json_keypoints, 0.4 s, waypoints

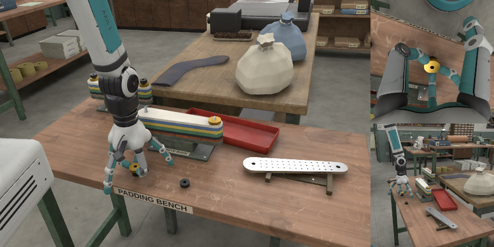R 445 -110 818, 0 0 -100, 75 67 0, 27, tips 0 -22 132, 90 -29 145, 13 18 132, -12 17 132, -89 -29 145. Base. Camera -136 -369 1333, 83 17 -53, 16 -99 -6
{"arm": {"points": [445.9, -110.3, 938.3, 427.8, -126.1, 818.4, 463.0, -94.7, 818.2], "thumb": [0.0, -22.2, 132.1], "index": [89.7, -29.3, 144.8], "middle": [13.3, 17.7, 131.8], "ring": [-12.1, 16.6, 131.5], "little": [-89.0, -28.7, 145.4]}, "base": [0.0, 0.0, 0.000]}

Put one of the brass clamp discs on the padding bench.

{"arm": {"points": [445.2, -110.3, 932.4, 432.8, -121.3, 812.4, 456.9, -99.8, 812.3], "thumb": [0.0, -14.2, 127.0], "index": [89.4, -29.3, 145.0], "middle": [9.2, 10.8, 127.7], "ring": [-8.4, 11.7, 128.5], "little": [-89.6, -28.8, 145.0]}, "base": [-0.2, 0.1, 0.000]}
